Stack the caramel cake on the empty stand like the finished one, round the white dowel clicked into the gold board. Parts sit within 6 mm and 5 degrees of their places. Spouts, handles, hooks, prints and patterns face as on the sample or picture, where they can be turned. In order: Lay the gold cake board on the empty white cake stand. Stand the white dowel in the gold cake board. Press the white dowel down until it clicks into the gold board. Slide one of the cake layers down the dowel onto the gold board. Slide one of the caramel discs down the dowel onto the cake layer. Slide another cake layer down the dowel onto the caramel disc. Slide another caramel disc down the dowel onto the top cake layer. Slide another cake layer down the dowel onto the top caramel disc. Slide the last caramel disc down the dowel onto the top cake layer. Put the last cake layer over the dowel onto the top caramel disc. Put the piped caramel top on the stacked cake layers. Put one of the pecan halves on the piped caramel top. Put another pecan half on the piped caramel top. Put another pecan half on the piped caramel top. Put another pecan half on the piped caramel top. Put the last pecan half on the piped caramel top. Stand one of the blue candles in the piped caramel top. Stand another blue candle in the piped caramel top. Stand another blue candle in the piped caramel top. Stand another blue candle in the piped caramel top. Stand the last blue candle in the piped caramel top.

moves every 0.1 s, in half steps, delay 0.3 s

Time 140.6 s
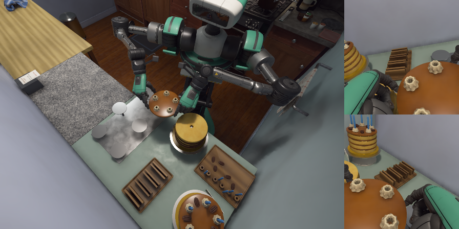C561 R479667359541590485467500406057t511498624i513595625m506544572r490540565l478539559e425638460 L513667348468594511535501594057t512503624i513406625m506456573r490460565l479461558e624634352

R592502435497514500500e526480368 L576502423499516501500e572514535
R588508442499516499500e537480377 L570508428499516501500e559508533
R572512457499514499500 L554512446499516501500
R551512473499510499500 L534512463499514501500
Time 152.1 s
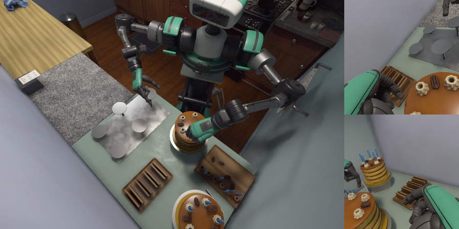C561 R479655361570565471464497407060t515495624i515598625m506544574r490540566l478539560e430641479 L531663313496599512592499539027t515482625i515424626m506457574r490460566l478461560e628636353

L561564469506460503500
L559568473504460504500
L553574479503460503500
L549580485503460503500
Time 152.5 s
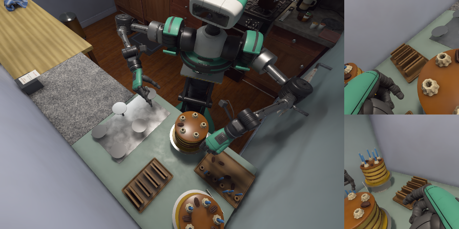C561 R479655361570565471464497407060t515495624i515598625m506544574r490540566l478539560e430641479 L544674305490599513577499564027t515482625i515424626m506457574r490460566l478461560e639640357

L542584489503460503500
L537586493501460504500e526518520
L533588497503460506500
L525582501501464507500
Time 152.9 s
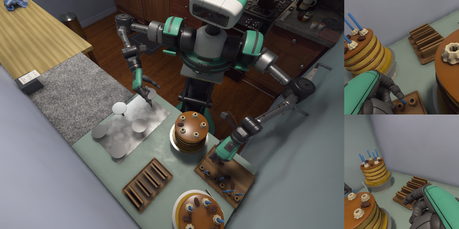C561 R479655361570565471464497407060t515495624i515598625m506544574r490540566l478539560e430641479 L554691301484598512555499583027t515482625i515424626m506457574r490460566l478461560e647645362

L518568505501470504500
L510546505500478503500
L504524502
hold
